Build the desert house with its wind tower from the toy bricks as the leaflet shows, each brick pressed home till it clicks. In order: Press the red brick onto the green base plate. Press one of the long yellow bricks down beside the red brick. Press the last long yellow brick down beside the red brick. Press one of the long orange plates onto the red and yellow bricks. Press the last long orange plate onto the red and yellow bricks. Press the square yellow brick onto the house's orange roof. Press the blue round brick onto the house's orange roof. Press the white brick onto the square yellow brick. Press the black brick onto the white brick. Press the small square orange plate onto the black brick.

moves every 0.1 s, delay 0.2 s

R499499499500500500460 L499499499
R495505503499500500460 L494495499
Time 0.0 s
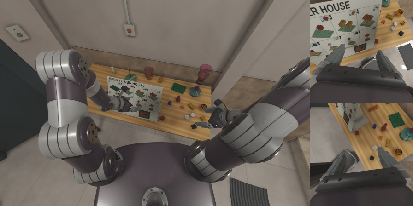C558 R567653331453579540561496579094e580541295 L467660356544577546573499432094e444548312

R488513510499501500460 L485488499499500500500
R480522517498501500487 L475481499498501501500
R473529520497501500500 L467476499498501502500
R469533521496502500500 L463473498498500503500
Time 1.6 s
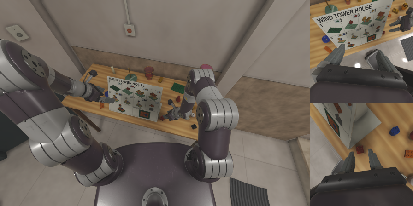C558 R519705360463586536571501571041e541586336 L435635354538584539572500430094e436533293

R495504501
L501499499
hold
hold
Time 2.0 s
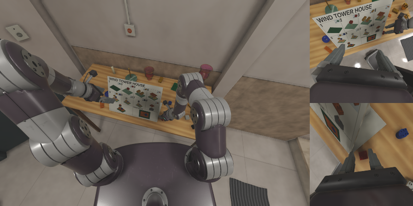C558 R515708361465586537572500569041e536589336 L435635354538584539572500430094e436533293

hold
hold
R501498499 L501498499
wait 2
L501499498
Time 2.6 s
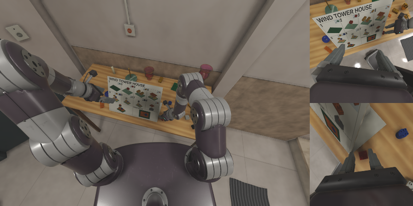C558 R515708361465586537572500569041e536589336 L435635354538584539572500430094e436533293

hold
R500501499
R500507500500497500500
R499514501500495500500
R500518502500496500500
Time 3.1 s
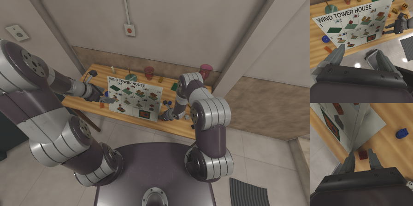C558 R515710361464586536571500571041e537591337 L435635354538584539572500430094e436533293

R500519501500497500500
R501518499
R501515499
R501508499
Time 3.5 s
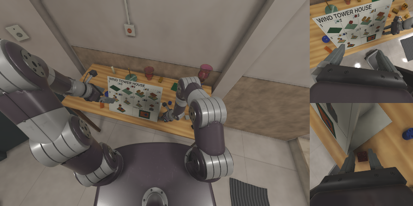C558 R515718362462586534567500574041e537599338 L435635354538584539572500430094e436533293

R500502499
hold
hold
R501500499500500500477
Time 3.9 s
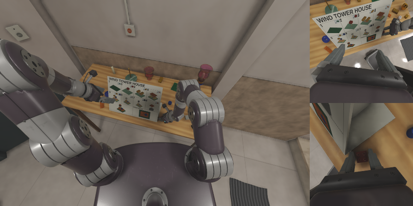C558 R515721362462586535567500574041e537602338 L435635354538584539572500430094e436533293

hold
hold
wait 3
R500486499
R501472497
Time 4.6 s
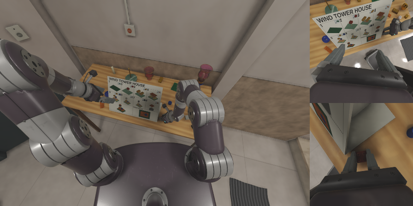C558 R515721362462586534567500574030e537602338 L435635354538584539572500430094e436533293

R505464487498501501500e504464498 Le500500500
R508460476496501501500
R506461468496501501500 L501499499
R502464462495501502500
